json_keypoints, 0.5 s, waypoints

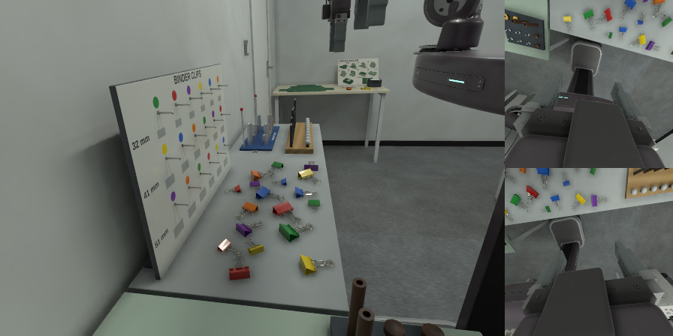R 294 -333 416, 0 0 -100, 0 -100 0, 94. L 288 -3 463, 0 0 -100, 0 -100 0, 94. Base. Camera 429 606 425, 14 -91 -39, -99 -13 -5
{"right": {"points": [294.7, -333.2, 536.2, 294.4, -276.2, 416.2, 294.5, -390.2, 416.2]}, "left": {"points": [288.4, -3.2, 582.6, 288.1, -60.1, 462.6, 288.1, 53.9, 462.7]}, "base": [0.0, 0.0, 0.000]}

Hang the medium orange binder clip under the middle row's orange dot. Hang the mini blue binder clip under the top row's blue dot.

{"right": {"points": [295.0, -335.1, 535.9, 294.7, -277.9, 416.0, 294.7, -391.9, 415.8]}, "left": {"points": [288.6, -5.2, 582.8, 288.3, -62.0, 462.7, 288.3, 52.0, 462.9]}, "base": [78.0, -50.9, -0.059]}
